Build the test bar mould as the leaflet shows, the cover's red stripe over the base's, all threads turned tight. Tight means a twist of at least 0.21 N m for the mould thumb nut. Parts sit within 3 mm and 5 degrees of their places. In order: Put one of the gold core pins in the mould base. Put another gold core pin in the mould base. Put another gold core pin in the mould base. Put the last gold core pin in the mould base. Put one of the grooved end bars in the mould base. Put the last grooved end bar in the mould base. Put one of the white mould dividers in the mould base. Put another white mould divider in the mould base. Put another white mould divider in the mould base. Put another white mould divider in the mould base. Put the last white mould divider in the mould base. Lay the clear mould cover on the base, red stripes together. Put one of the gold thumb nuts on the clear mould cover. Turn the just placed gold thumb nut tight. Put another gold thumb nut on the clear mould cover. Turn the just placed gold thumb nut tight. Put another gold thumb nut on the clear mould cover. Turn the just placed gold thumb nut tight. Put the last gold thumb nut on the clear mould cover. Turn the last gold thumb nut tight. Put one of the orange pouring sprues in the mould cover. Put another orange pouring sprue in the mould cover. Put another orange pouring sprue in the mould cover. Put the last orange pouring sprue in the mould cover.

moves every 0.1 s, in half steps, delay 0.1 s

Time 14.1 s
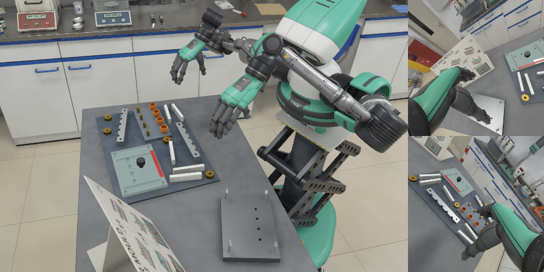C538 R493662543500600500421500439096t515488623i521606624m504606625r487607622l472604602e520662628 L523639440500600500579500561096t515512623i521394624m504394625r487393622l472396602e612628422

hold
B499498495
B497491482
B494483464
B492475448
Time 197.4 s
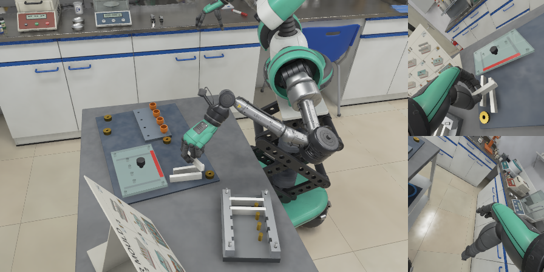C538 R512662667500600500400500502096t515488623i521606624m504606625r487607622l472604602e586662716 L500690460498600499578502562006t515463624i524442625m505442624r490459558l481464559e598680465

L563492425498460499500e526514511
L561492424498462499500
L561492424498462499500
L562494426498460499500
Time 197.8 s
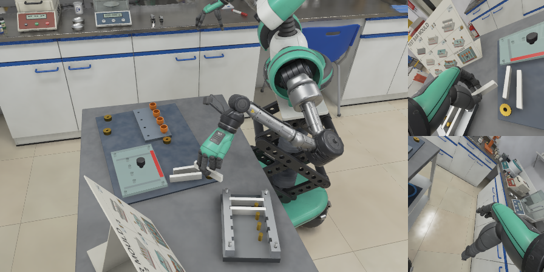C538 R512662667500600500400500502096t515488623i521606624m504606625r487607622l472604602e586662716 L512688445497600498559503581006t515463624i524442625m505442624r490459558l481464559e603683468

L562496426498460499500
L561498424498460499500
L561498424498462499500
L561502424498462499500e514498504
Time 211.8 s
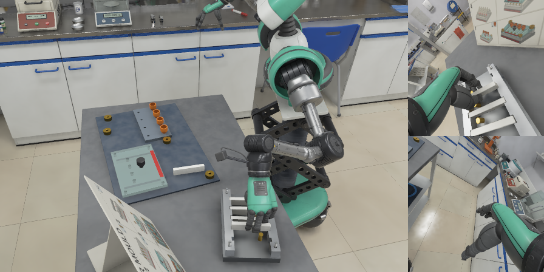C538 R512662667500600500400500502096t515488623i521606624m504606625r487607622l472604602e586662716 L538696403500600495496505600006t516464624i525443625m508442625r490459558l481464558e604686470

L500522500
L500518500
L500514500
L500508500
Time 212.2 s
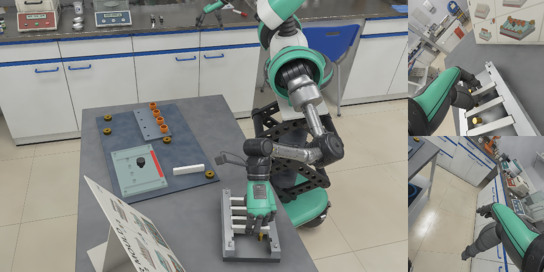C538 R512662667500600500400500502096t515488623i521606624m504606625r487607622l472604602e586662716 L538701403500600494496506600006t516464624i525443625m508442625r490459558l481464558e605688471

hold
hold
hold
Lt502483494i498508497m499509496l500500501
Lt499500500i500501500m500501500l500499500
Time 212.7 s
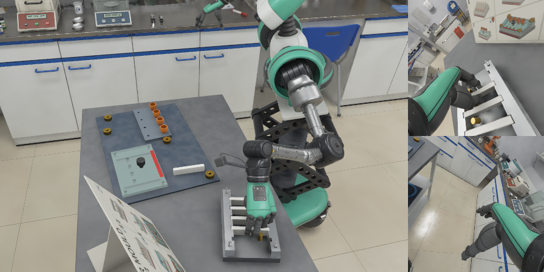C538 R512662667500600500400500502096t515488623i521606624m504606625r487607622l472604602e586662716 L538701402500600494496506600006t516464624i526443625m508442625r490459558l480465558e605688471

Lt500501500i500499500m500499500l501500500
Lt500501500i500498500m500498500l501500500
Lt500501499i500498499m500498499
Lt500502500i500497500m500498500
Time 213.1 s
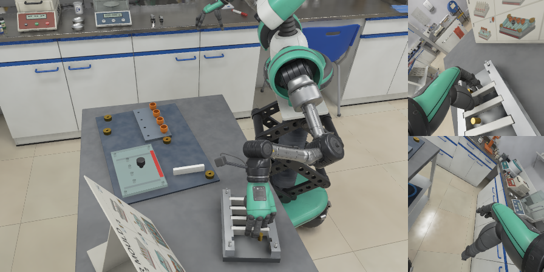C538 R512662667500600500400500502096t515488623i521606624m504606625r487607622l472604602e586662716 L538701402500600494496506600011t516467624i526441625m508440625r490459558l480464558e605688471

Lt500504500i499495500m499496500r500500502l500499500
Lr500500504
Li498498500m499498500l500499500
Lm499500500l500499500
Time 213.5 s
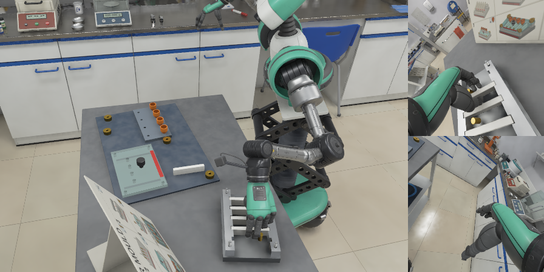C538 R512662667500600500400500502096t515488623i521606624m504606625r487607622l472604602e586662716 L538701402500600494496506600019t515470624i525436625m507436625r490459561l480464558e605688471

Lm499500500r500500502
Ll500499500
Lr500500502l500499500
Lr499500502l500499500
hold
Lt500502500i500498500m500498500r500500502l500499501
L500488500
L499474502
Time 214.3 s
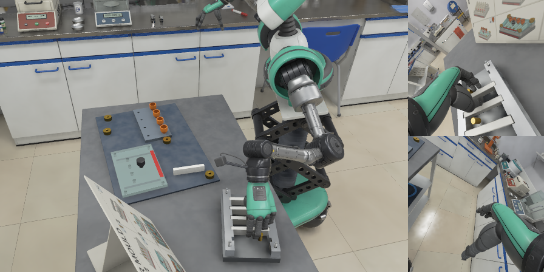C538 R512662667500600500400500502096t515488623i521606624m504606625r487607622l472604602e586662716 L538701402500600494496506600020t515471624i524436625m506436625r490459565l479462559e605688471

L493460510
L484456522500498500500
L467462547500496500500e484480487
L450474570502494501500e480480485
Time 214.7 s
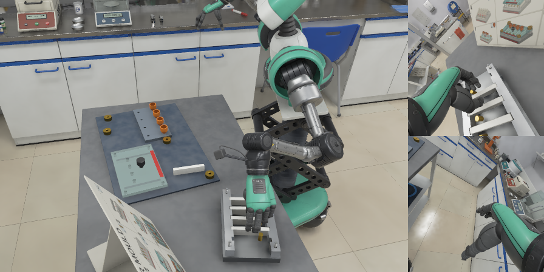C538 R513662667500600500400500502096t515488623i521606624m504606625r487607622l472604602e586662716 L536694406500600494495506600023t515472624i524434625m506434625r490459566l479461560e602685469

L438484584503492499500
L433490591503492499500
L432492593503492499500
L432496593504492502500e467442475
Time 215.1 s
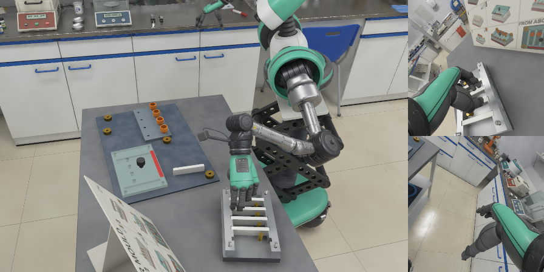C538 R512662667500600500400500502096t515488623i521606624m504606625r487607622l472604602e586662716 L524691423500600495489505599023t515472624i524434625m506434625r490459566l479461560e596681465

L432498593504492502500e474412469
L434502593504492500500e462396471
L433506595504492500500e445408481
L431508595504492500500e433414489
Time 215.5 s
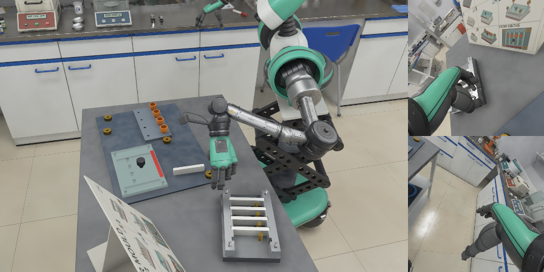C538 R513662667500600500400500502096t515488623i521606624m504606625r487607622l472604602e586662716 L511691442500600496484504599023t515472624i524434625m506434625r490459566l479461560e588663460

L432510593504492500500
L436514588506492501500
L445518577
L457522560504496502500
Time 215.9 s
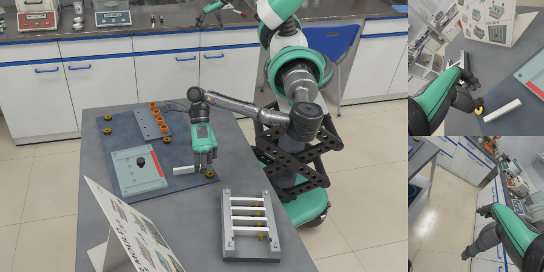C538 R512662667500600500400500502096t515488623i521606624m504606625r487607622l472604602e586662716 L499693460501600498478502598023t515472624i524434625m506434625r490459566l479461560e573647462

L473528538
L486528518502498501500
L496520505
hold
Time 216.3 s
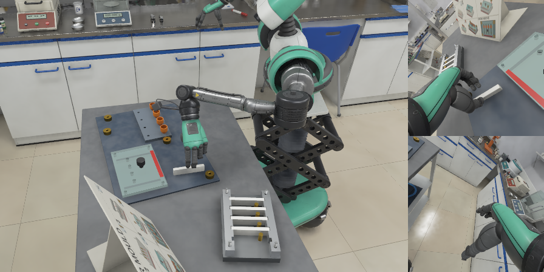C538 R512662667500600500400500502096t515488623i521606624m504606625r487607622l472604602e586662716 L494699467501600499477501597023t515472624i524434625m506434625r490459566l479461560e567643463

hold
hold
L500510500
L500522500
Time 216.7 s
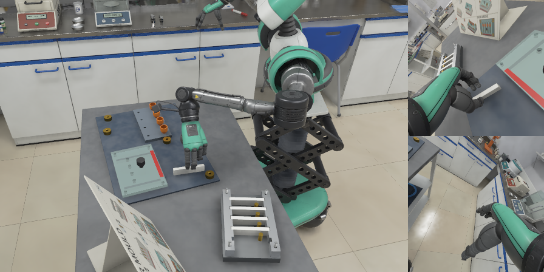C538 R512662667500600500400500502096t515488623i521606624m504606625r487607622l472604602e586662716 L494700467500600499477501597023t515472624i524434625m506434625r490459566l479461560e567643463

L500526500
L500522500
L500514500
L500510500
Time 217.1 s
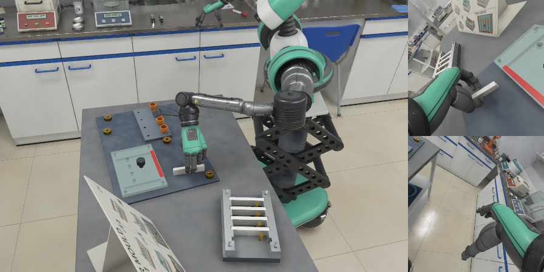C538 R512662667500600500400500502096t515488623i521606624m504606625r487607622l472604602e586662716 L494705467501600499477501597023t515472624i524434625m506434625r490459566l479461560e567643463

hold
hold
hold
Lt500498500i500503500m500503500
Lt500495500i500505500m500505500
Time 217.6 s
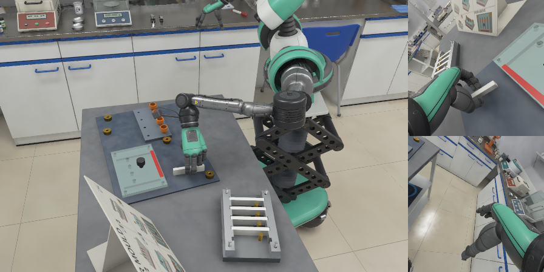C538 R512662667500600500400500502096t515488623i521606624m504606625r487607622l472604602e586662716 L494705467500600499477501597022t515472624i524435625m506435625r490459566l479461560e567643464

Li500505500m500505500
Lt500496500i500506500m500506500
Lt500497500i500506500m500505500
Lt500497500i500506500m500506500
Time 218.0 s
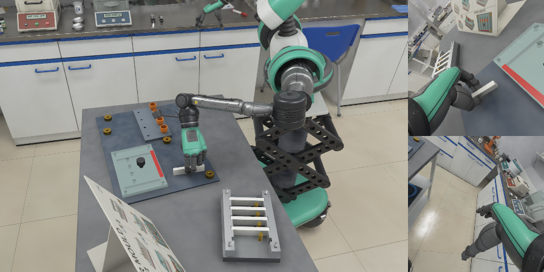C538 R512662667500600500400500502096t515488623i521606624m504606625r487607622l472604602e586662716 L494705467500600499477501597011t515467624i524441626m506441626r490459566l479461560e567643464

Lt500501500i500502499m500501499
Lt501487496i498506497m499506497r500500499l500500499
Lt503474490i497511495m499511494r500500497l500500497
Lt504465484i497516493m499515492l501500497
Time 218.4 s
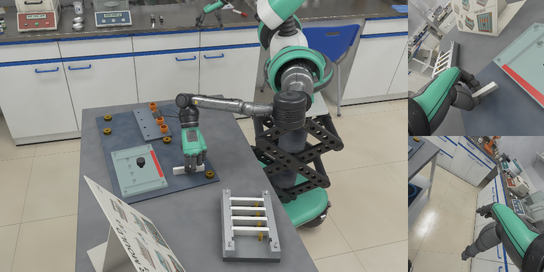C538 R512662667500600500400500502096t515488623i521606624m504606625r487607622l472604602e586662716 L494705467500600499477501597007t515466624i523444625m506444625r490459565l479461558e567643464

Lt504468484r500500497
Lt504468484i496517492m498516491r500500497l501499497
Li495517493
Lr500500497l500500498
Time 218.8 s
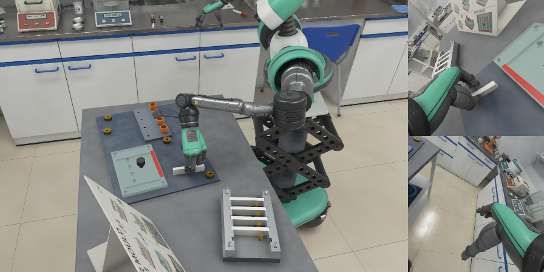C538 R512662667500600500400500502096t515488623i521606624m504606625r487607622l472604602e586662716 L494705467500600499477501597006t516464623i522443625m507444625r490459561l479460555e567643464

Lr500500497l500500498
hold
Lt503469485i497519492l502502503
hold
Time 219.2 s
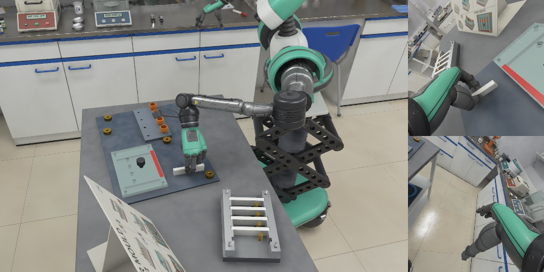C538 R512662667500600500400500502096t515488623i521606624m504606625r487607622l472604602e586662716 L494705467500600499477501597006t516464623i523443626m507444625r491459558l479461554e567643464

hold
Ll501502503
hold
Ll501501502
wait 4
L502488501
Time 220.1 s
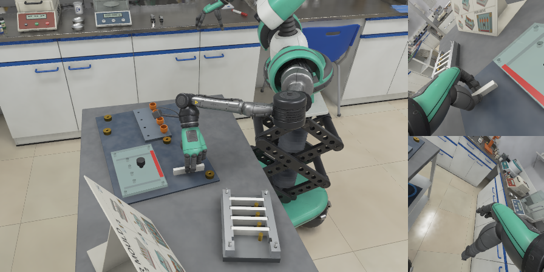C538 R512662667500600500400500502096t515488623i521606624m504606625r487607622l472604602e586662716 L494705467500600499477501597006t516464624i522443626m507444625r491459558l481464558e567643464

L503474497
L507462488
L517456475500502500500
L530454454500506500500
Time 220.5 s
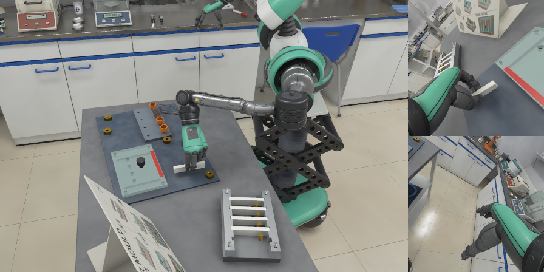C538 R512662667500600500400500502096t515488623i521606624m504606625r487607622l472604602e586662716 L495700465500600499477501597006t516464624i522443626m507444625r491459558l481464558e570645462

L542456433500508500500
L550464419498508499500
L557470413496510498500
L558476410496510498500e563568501
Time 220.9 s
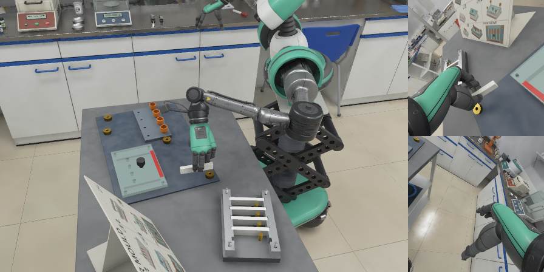C538 R512662667500600500400500502096t515488623i521606624m504606625r487607622l472604602e586662716 L503692452500600499482501598006t516464624i522443626m507444625r491459558l481464558e583658460

L559480408498510499500
L559486408496510498500
L559488408496510500500
L560490406496510500500
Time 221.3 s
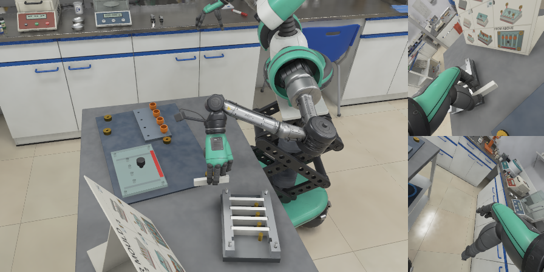C538 R512662667500600500400500502096t515488623i521606624m504606625r487607622l472604602e586662716 L514688433501600498490502599006t516464624i522443626m507444625r491459558l481464558e594669462

L560492406496510498500
L560496406496510498500e535518511
L558500405496512498500
L557504407496512500500
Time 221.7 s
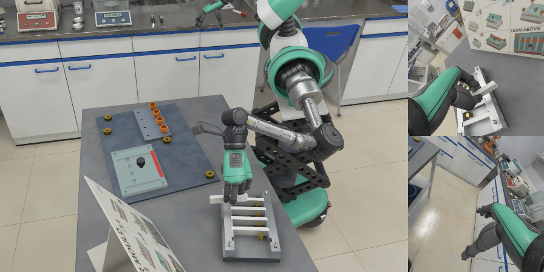C538 R512662667500600500400500502096t515488623i521606624m504606625r487607622l472604602e586662716 L524687416501600497496503600006t516464624i522443626m507444625r491459558l481464558e599673463

L556508411496510500500
L548512425497508501500
L537516440497506501500
L520522463
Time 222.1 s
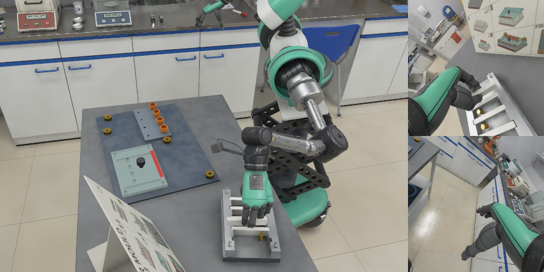C538 R512662667500600500400500502096t515488623i521606624m504606625r487607622l472604602e586662716 L536689397501600497504503600006t516464624i522443626m507444625r491459558l481464558e604677465

L510526482
L502518494498502499500
L501506498
hold
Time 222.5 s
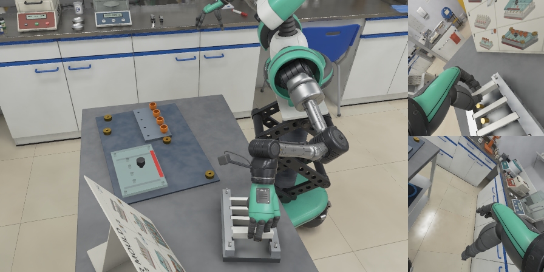C538 R512662667500600500400500502096t515488623i521606624m504606625r487607622l472604602e586662716 L538693393501600496505504600006t516464624i522443626m507444625r491459558l481464558e604678466

hold
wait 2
L500502500499498502500
L500506500
L500506500497498501500
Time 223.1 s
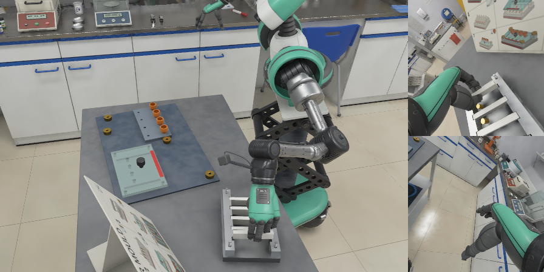C538 R512662667500600500400500502096t515488623i521606624m504606625r487607622l472604602e586662716 L538694393500600495504505600006t516464624i522443626m507444625r491459558l481464558e605678466

L499506502
L499510502
L500512500
hold
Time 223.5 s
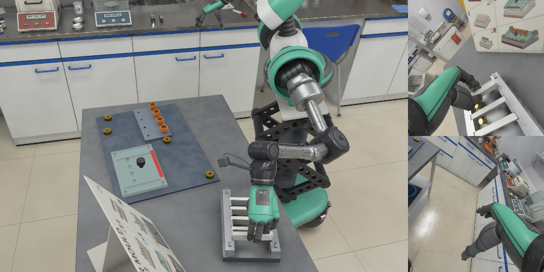C538 R512662667500600500400500502096t515488623i521606624m504606625r487607622l472604602e586662716 L538695393500600494504506600006t516464624i522443626m507444625r491459558l481464558e605679467

hold
hold
L500506500499500502500
L502516501e509502504
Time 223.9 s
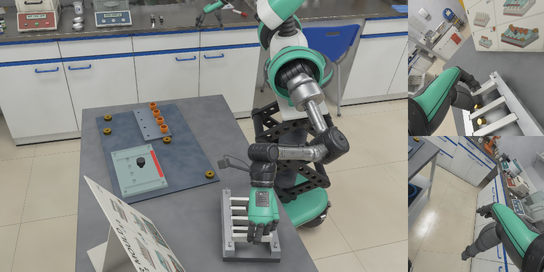C538 R512662667500600500400500502096t515488623i521606624m504606625r487607622l472604602e586662716 L538696393500600494504506600006t516464624i522443626m507444625r491459558l481464558e605679467

L502520501
L500518500
L500514500
L500510500
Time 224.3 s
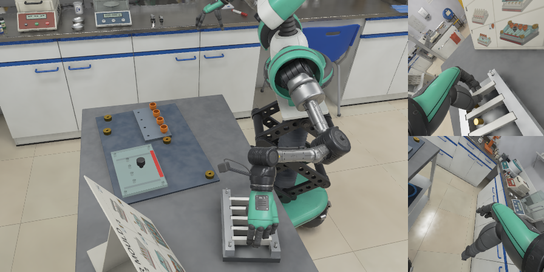C538 R512662667500600500400500502096t515488623i521606624m504606625r487607622l472604602e586662716 L538701393499600494504506600006t516464624i522443626m507444625r491459558l481464558e607680467

hold
hold
hold
Lt501483494i499510497m499508496l500500501
Lt499500500i500501500m500501500l500499500
